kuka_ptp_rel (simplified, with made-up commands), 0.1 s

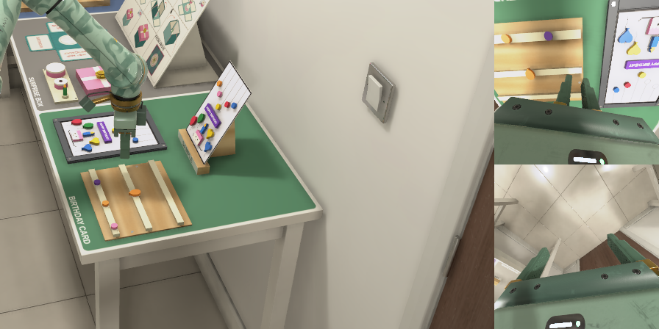R joints 105 54 -71 87 -148 146 155, 537 -355 1045, 0 0 -100, 0 100 0, 110. L joints 21 122 -47 114 126 -56 28, 310 545 882, 0 0 -100, -23 97 0, 19. Torso joints 249. Base. Camera 675 -858 1941, -5 80 -60, 99 14 10

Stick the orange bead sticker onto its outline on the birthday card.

L: PTP_REL {A1 -2.42, A2 1.29, A3 2.52, A4 4.01, A5 -2.80, A6 2.51, A7 7.07}
